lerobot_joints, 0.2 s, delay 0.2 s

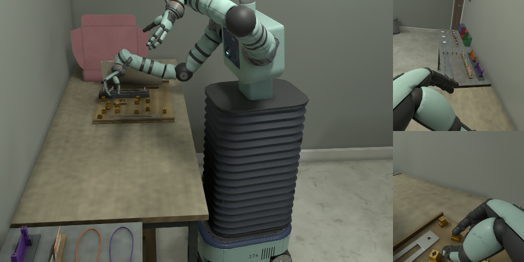R joints 34 15 19 79 87 -98 30, 570 -211 84, -13 73 -67, 99 17 0, 10, tips 12 23 105, 13 55 106, 6 36 62. L joints 122 76 -78 123 129 -137 -131, 484 235 458, 76 -17 -63, -2 -97 24, 81, tips 13 10 103, 18 -89 104, 3 -89 105. Torso joints 240. Base. Camera 718 1663 860, -24 -85 -46, -96 26 2
{"right_j1.pos": 34.5, "right_j2.pos": 14.6, "right_j3.pos": 19.2, "right_j4.pos": 79.3, "right_j5.pos": 87.3, "right_j6.pos": -97.7, "right_j7.pos": 30.0, "right_grip.pos": 13, "right_thumb_x.pos": 12.2, "right_thumb_y.pos": 23.0, "right_thumb_z.pos": 104.5, "right_index_x.pos": 12.7, "right_index_y.pos": 55.2, "right_index_z.pos": 105.6, "right_middle_x.pos": 5.6, "right_middle_y.pos": 36.1, "right_middle_z.pos": 62.3, "left_j1.pos": 122.4, "left_j2.pos": 76.5, "left_j3.pos": -77.8, "left_j4.pos": 123.3, "left_j5.pos": 128.9, "left_j6.pos": -137.3, "left_j7.pos": -131.5, "left_grip.pos": 100, "left_thumb_x.pos": 12.7, "left_thumb_y.pos": 10.3, "left_thumb_z.pos": 103.3, "left_index_x.pos": 17.8, "left_index_y.pos": -89.0, "left_index_z.pos": 104.3, "left_middle_x.pos": 3.4, "left_middle_y.pos": -89.5, "left_middle_z.pos": 105.3, "t1.pos": 240.2, "forward.pos": 0.0, "left.pos": 0.0, "turn_left.pos": 0.0}

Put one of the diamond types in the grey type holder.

{"right_j1.pos": 34.1, "right_j2.pos": 14.2, "right_j3.pos": 19.0, "right_j4.pos": 79.5, "right_j5.pos": 86.5, "right_j6.pos": -97.0, "right_j7.pos": 29.5, "right_grip.pos": 13, "right_thumb_x.pos": 12.4, "right_thumb_y.pos": 22.9, "right_thumb_z.pos": 104.5, "right_index_x.pos": 12.6, "right_index_y.pos": 55.4, "right_index_z.pos": 105.6, "right_middle_x.pos": 5.6, "right_middle_y.pos": 35.9, "right_middle_z.pos": 62.0, "left_j1.pos": 122.4, "left_j2.pos": 76.5, "left_j3.pos": -77.8, "left_j4.pos": 123.2, "left_j5.pos": 128.9, "left_j6.pos": -137.3, "left_j7.pos": -131.5, "left_grip.pos": 100, "left_thumb_x.pos": 12.7, "left_thumb_y.pos": 10.2, "left_thumb_z.pos": 103.3, "left_index_x.pos": 17.8, "left_index_y.pos": -89.0, "left_index_z.pos": 104.3, "left_middle_x.pos": 3.4, "left_middle_y.pos": -89.5, "left_middle_z.pos": 105.3, "t1.pos": 240.2, "forward.pos": 0.0, "left.pos": 0.0, "turn_left.pos": 0.0}
